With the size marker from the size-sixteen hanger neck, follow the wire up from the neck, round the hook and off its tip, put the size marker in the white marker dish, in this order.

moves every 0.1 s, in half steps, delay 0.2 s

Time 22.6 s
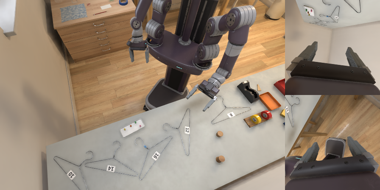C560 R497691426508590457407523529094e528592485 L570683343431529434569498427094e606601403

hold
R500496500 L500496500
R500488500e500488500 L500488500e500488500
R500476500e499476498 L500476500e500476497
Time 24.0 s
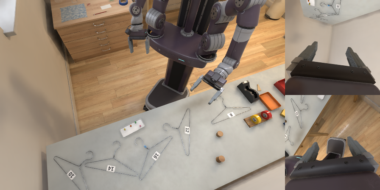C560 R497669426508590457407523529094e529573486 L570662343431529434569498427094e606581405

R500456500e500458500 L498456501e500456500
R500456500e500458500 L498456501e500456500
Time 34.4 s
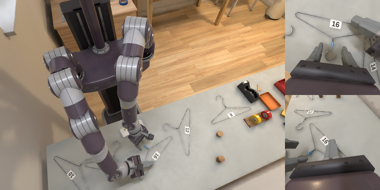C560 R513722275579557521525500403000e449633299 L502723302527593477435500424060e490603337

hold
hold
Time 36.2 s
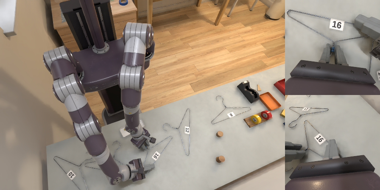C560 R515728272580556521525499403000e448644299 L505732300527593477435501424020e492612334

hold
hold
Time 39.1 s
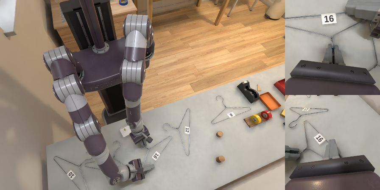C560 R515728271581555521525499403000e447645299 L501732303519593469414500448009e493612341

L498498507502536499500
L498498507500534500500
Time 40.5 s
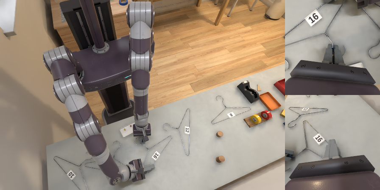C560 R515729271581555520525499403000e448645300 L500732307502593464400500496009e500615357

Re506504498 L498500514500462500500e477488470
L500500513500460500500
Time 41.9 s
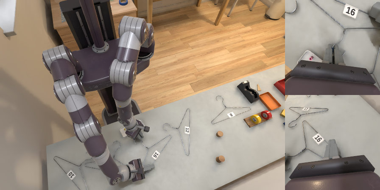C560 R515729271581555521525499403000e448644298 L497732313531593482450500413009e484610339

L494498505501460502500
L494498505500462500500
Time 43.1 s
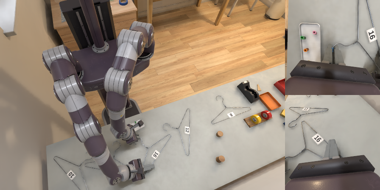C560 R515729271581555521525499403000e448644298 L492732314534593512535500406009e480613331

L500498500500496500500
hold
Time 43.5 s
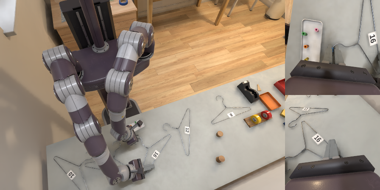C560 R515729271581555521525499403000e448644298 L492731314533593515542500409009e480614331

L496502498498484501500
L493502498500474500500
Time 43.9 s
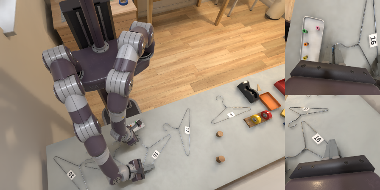C560 R515729271581555521525499403000e448644298 L491732313531593518549500413009e481614330

L494500495500462500500
L495500494498462501500
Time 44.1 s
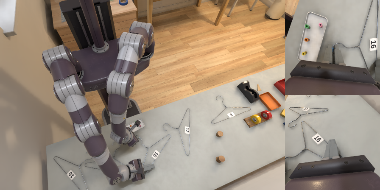C560 R515729271581555521525499403000e448644298 L490732313529593522560500420009e481615330

L495500494498462501500
L497498492498462501500
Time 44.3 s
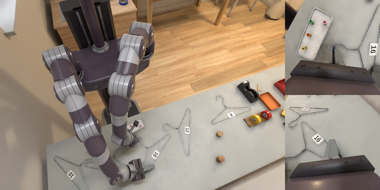C560 R515729271581555521525499403000e448644298 L490732312525593526571500430009e482617329

L498500494497462500500
L497500492497462500500
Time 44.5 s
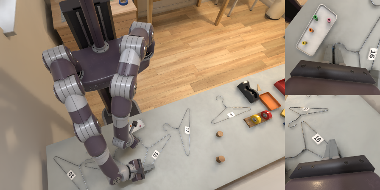C560 R515729271581555521525499403000e448644298 L489732312521593530580501440009e484618328

L500500493499464498500
L500500493500464500500
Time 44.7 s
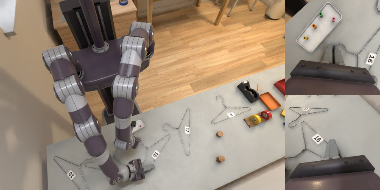C560 R515729271581555521525499403000e448644298 L488732311517593532588500453009e486619328

L500498493498462501500
L500498490497462500500
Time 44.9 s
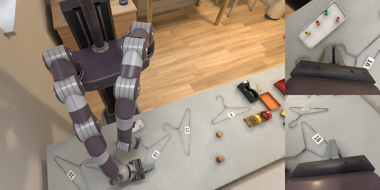C560 R515729271581555521525499403000e448644298 L488732311513593534594500465009e487620327

L501500492499462498500
L501500492500462500500
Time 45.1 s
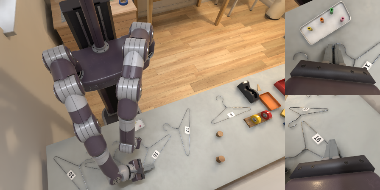C560 R515729271581555521525499403000e448644298 L488732310507593535598501479009e489620327

L501500492500462500500
L501498492497464500500
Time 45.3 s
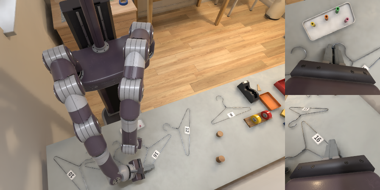C560 R515729271581555521525499403000e448644298 L488732309502593536600500493009e491621326

L503498490497464500500
L503500490500462500500
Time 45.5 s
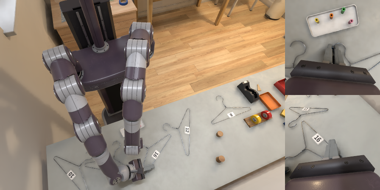C560 R515729271581555521525499403000e448644298 L488732308497593536600500508009e493621326

L504500492500462500500
L506498491498464501500
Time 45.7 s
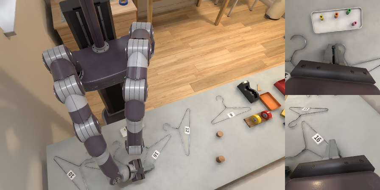C560 R515729271581555521525499403000e448644298 L488732308492593535598500522009e495621326

L504498492500464500500
L504500492499462498500
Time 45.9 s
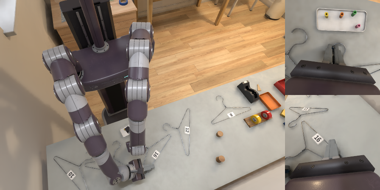C560 R515729271581555521525499403000e448644298 L488732307487593534594500535009e497621326

L506500491499462498500
L507498492499462498500
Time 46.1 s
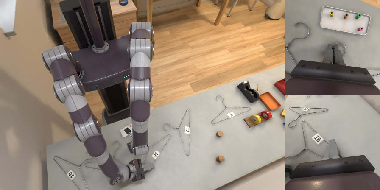C560 R515729271581555521525499403000e448644298 L488732306482593532588500548009e499621326

L507498492500462500500
L508500494500464500500
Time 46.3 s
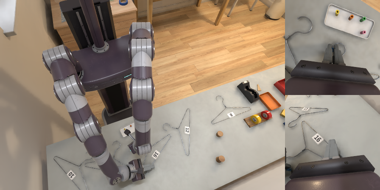C560 R515729271581555521525499403000e448644298 L488732305478593529580500560009e501621326

L510500493500466500500
L511500492500474500500
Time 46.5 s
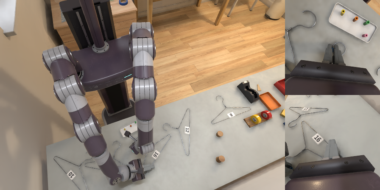C560 R515729271581555521525499403000e448644298 L489732304474593526570500571009e503620326

L511500492498486501500
L511500494498494501500
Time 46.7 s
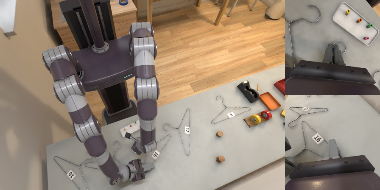C560 R515729271581555521525499403000e448644298 L490732303472593522561500579009e505619326

L508500497
hold
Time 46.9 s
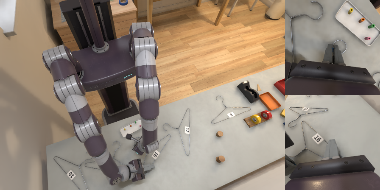C560 R515729271581555521525499403000e448644298 L491732302470593521558500581009e506619326

hold
hold
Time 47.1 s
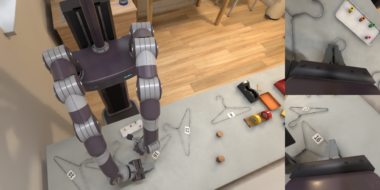C560 R515729271581555521525499403000e448644298 L492732302470593520558500582009e507620326

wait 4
R497514510 L500480503502502499500
R499508508 L499460508503506500500
R499498508 L496446528505520504500
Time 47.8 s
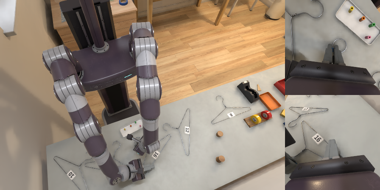C560 R515729271581555521525499403000e448644298 L492732302470593520558500582009e507620326

R500484507 L492442556508532504500
R501468504 L489456581509536506500
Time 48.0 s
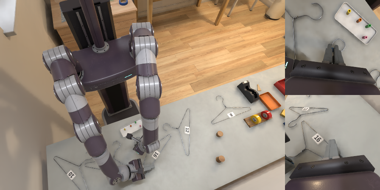C560 R515729271580556521525500403000e448644298 L492728302471593522559500581009e507616327

R500452503 L489476594512536509500
R500440503 L487492592513538510500
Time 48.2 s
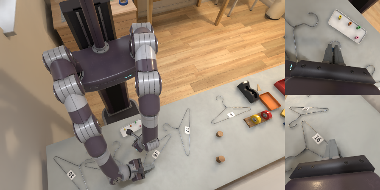C560 R515728272580556521525500403000e449641298 L491722308472592527568499573009e506609328

R501434502 L490500583514540512500
R500444503 L494512555513534510500
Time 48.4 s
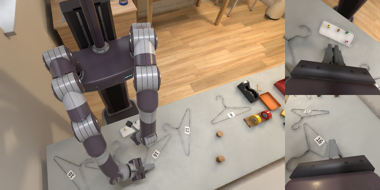C560 R515725272580557521525500403000e449636297 L491720315473591532575498566009e504605329

R500462503500498500500 L498522527509522506500
R500482503e496492505 L498520511505512504500
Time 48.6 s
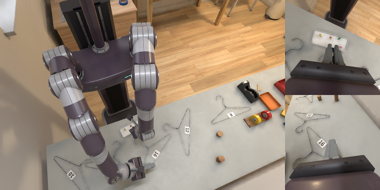C560 R515718272580557520525500403000e450628297 L489719324475588540584499555009e503605329

L499512506
L500506503500500500500
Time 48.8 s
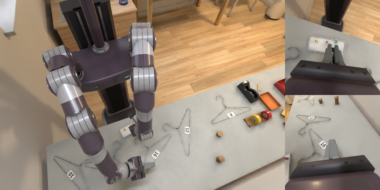C560 R515713272580557520525500403000e450624297 L489721329477586546589500545009e502608329

hold
hold
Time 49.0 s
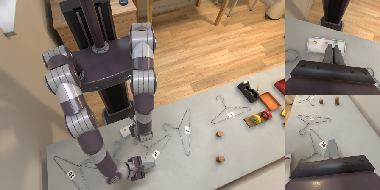C560 R515712272580557521525500403000e449624297 L489723329478585548591500542009e502610328

hold
L500508503
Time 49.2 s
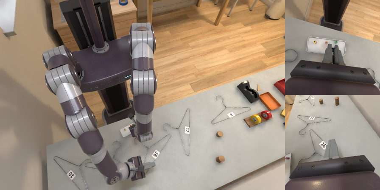C560 R515711272580557521526500403000e449624297 L489723330478585548591500542009e502611328

L500518503
L500524503
L500526503
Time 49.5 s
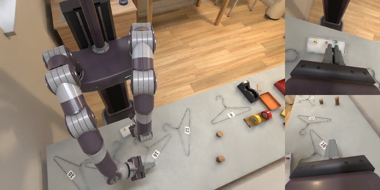C560 R515712272580557521526500403000e449624297 L489724329478585548591500542009e502611328

L500522503
L500514503
